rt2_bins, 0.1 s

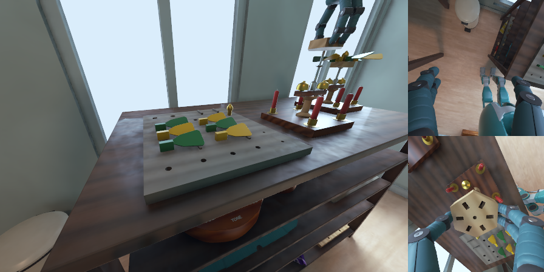R 357 -616 253, 0 1 -100, -73 69 1, 73, tips 0 -47 146, 12 43 147, -12 43 146. L 473 243 299, 0 0 -100, 0 -100 0, 126, tips 0 75 145, 12 -74 147, -12 -74 147. Base. Head -35 25. Camera 175 -53 169, 74 -52 -42, -57 -82 0

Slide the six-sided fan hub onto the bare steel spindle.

0 128 128 127 128 128 128 137 128 128 128 128 128 128 128 128 128 128 128 128 128 128 128 0 128 128 128 128 128 128 128 128 128 128 128 128 128 128
